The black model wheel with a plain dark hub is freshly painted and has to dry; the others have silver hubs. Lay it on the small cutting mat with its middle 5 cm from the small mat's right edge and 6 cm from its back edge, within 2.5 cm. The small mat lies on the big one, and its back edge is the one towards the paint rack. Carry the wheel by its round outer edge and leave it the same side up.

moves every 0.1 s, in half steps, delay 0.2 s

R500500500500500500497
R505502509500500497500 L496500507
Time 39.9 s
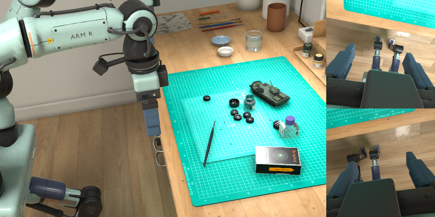C535 R480626424500600500515500401094e409570400 L476614508500600500515500401094e404575515

R514506527502498494490 L489500517
R528514557503494487500 L478500536
R544520585507492479492 L464500559
R556526608506490474500 L457500571
R561528621509490471492 L456500572
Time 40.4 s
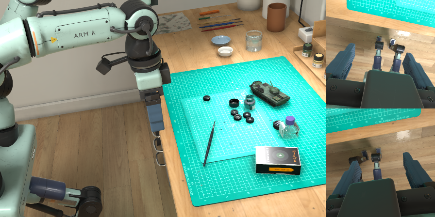C535 R483628429504600501516500401074e410570401 L474614511500600500515500401094e402574517

R563532625507490470500 L463500560
R564532626508490468492 L473500545
R564534626508488468500 L483500527
R564534626508488468492
R564536626508488468500
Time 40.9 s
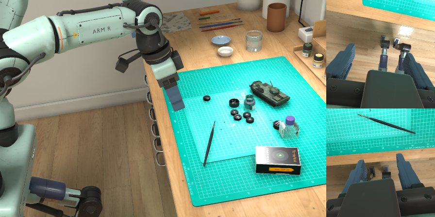C535 R495634454524597507523501403059e417574409 L466614523500600500515500401094e393570524

R563538625508488468495
R564542623508490468500
R563546622508490468500
R558550615509490471500 L500500500
R551554605506492477500
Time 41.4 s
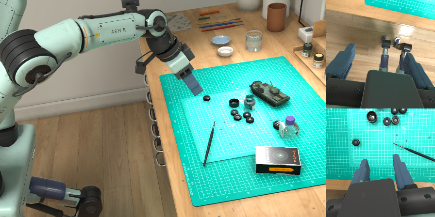C535 R508642480543589515532501405046e424581422 L465614525500600500515500401094e392569524

R540552583504494485500
R528546557
R517530532
R508516515
hold
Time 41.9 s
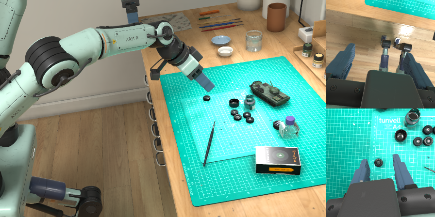C535 R517652498553582520536500407046e430592436 L466614525500600500515500401094e392569524

hold
hold
R503514503
R505528507
R505546509
R505556509
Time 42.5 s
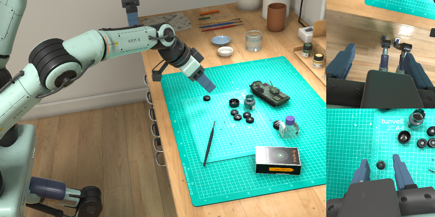C535 R517653499553582521536500407046e431594438 L465614525500600500515500401094e392569524

R503550505
R502540504500500500485
R502522501
R500514500
R500508500
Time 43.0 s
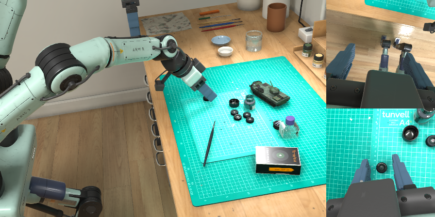C535 R518663501553582520536500407030e433598440 L465614525500600500515500401094e392569524

hold
hold
R500500500500500500487
hold
hold
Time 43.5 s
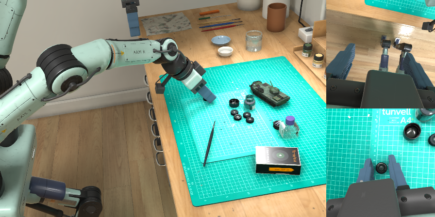C535 R518665501553582521536500407031e433599440 L465614525500600500515500401094e392569524

hold
R500498500
R500488500500500500496
R500474500
R501456498
R501448498
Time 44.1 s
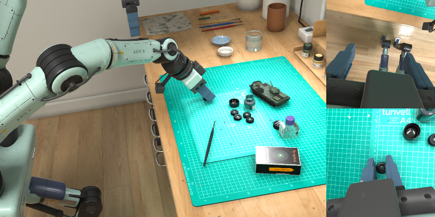C535 R518664501553582520536500407021e433598440 L465614525500600500515500401094e392569524

R501458498
R501474498
hold
hold
hold
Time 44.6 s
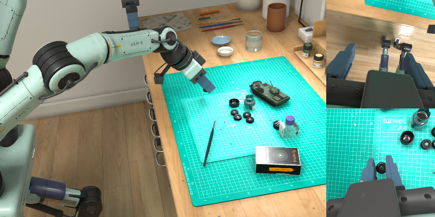C535 R518656501553582521536500407021e432596439 L465614525500600500515500401094e392569524

R505486488500502500500
R513472472
R524454440500504500500
R536448410500506500500
R546452385500506500500
R551464373500506500500
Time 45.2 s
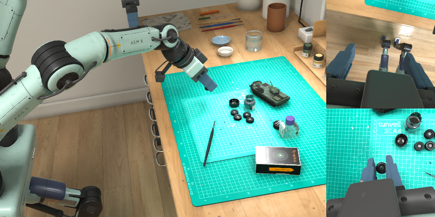C535 R520653497554582520535500406021e432595437 L465614525500600500515500401094e392569524

R554480366500506500500
R557494365500508500500
R562514369500508500500
R565532375500508500500
R568558390
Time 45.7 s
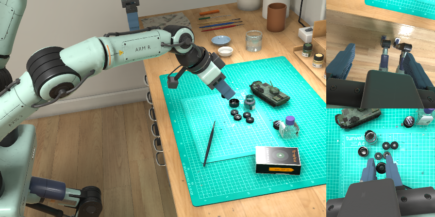C535 R530646471554582518531500405021e433593424 L465614525500600500515500401094e392569524

R567576410
R553584440
R537578465
R520556485
R509538495
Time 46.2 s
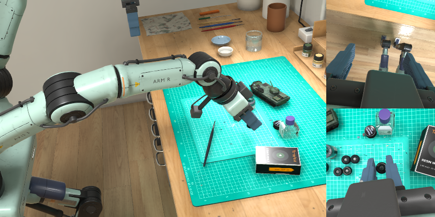C535 R544657450555582516527500404021e440605418 L465614525500600500515500401094e392569524

R506520499
R502510501500502500500
hold
hold
R500502500500500500500
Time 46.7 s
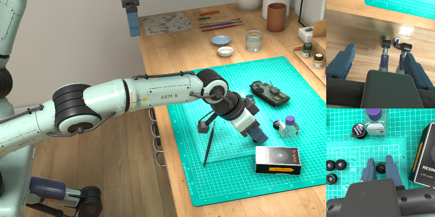C535 R547665448555582516527500404021e443611418 L465614525500600500515500401094e392569524

R500502500
hold
hold
R500502500500500500521
hold
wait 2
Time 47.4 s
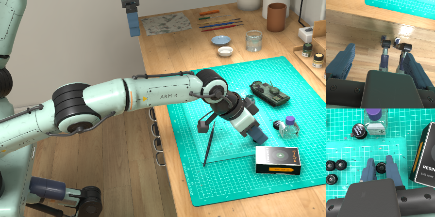C535 R546665448555582515527500404035e442610418 L465614525500600500515500401094e392569524

R496492499
R490476497
R477446494500500500504e481452476
R459412490
R443396484500500500535
R430392481
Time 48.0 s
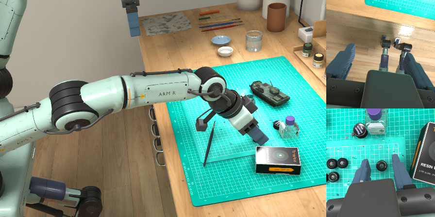C535 R545662448555582515527500404046e441607417 L466614525500600500515500401094e392569524

R432410482500500500518
R442436486
R461462488
R479482493
hold
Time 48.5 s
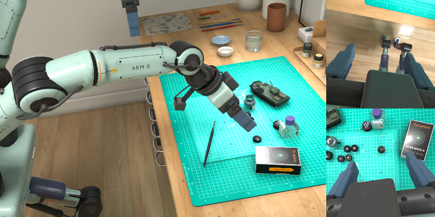C535 R533642444556581515527500404094e430588408 L465614525500600500515500401094e392569524

hold
hold
hold
hold
hold
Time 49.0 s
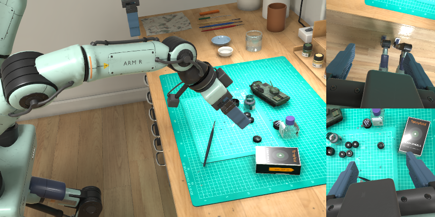C535 R530640444556582515527500404094e428585407 L465614525500600500515500401094e392569524

hold
hold
hold
hold
hold
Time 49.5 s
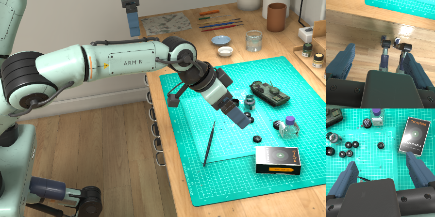C535 R530640444556582515527500404094e428585407 L465614525500600500515500401094e392569524

done
